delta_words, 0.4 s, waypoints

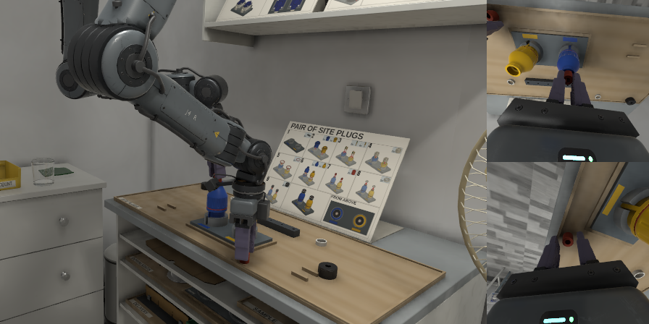R 23 361 830, 0 100 0, 28 0 96, 35. L -53 239 1024, 11 99 8, -59 0 81, 17. Base. Camera 398, 1 20 98, 100 -6 0

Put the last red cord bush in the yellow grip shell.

R down 1 tipaway 0 close 35 L right 3 down 11 away 2 tipnear 4 tipleft 6 close 17
